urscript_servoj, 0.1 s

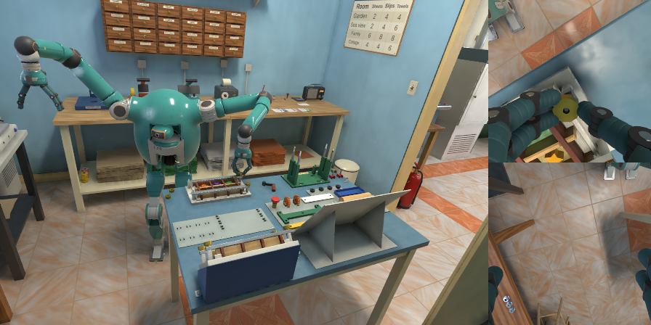R joints 29 144 -8 78 -38 100 85, 373 -481 408, 0 0 -100, 0 100 0, 126, tips 0 -75 146, 12 74 147, -12 74 147. L joints 95 113 -87 129 -84 69 105, 352 403 76, 1 0 -100, 37 93 0, 15, tips 0 15 145, 12 -16 146, -12 -17 146. Torso joints 420. Base. Camera 1650 128 805, -87 19 -45, 17 98 9
servoj([0.5033, 2.5142, -0.1358, 1.3679, -0.6664, 1.7529, 1.4824]) # right
rq_move(0) # right
set_thumb([0.000, -0.075, 0.146]) # right
set_index([0.012, 0.074, 0.147]) # right
set_middle([-0.012, 0.074, 0.147]) # right
servoj([1.6585, 1.9687, -1.5175, 2.2455, -1.4666, 1.1973, 1.8290]) # left
rq_move(225) # left
set_thumb([0.000, 0.015, 0.145]) # left
set_index([0.012, -0.016, 0.146]) # left
set_middle([-0.012, -0.017, 0.146]) # left
set_torso([0.420])
set_base([0.000, 0.000, 0.0000])

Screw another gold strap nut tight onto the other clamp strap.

servoj([0.5023, 2.5138, -0.1356, 1.3675, -0.6665, 1.7527, 1.4820]) # right
servoj([1.6335, 1.9637, -1.4871, 2.2376, -1.4543, 1.1996, 1.3181]) # left
rq_move(254) # left
set_thumb([0.000, -0.001, 0.138]) # left
set_index([0.012, -0.005, 0.142]) # left
set_middle([-0.012, -0.005, 0.142]) # left
set_base([0.000, 0.000, -0.0001])
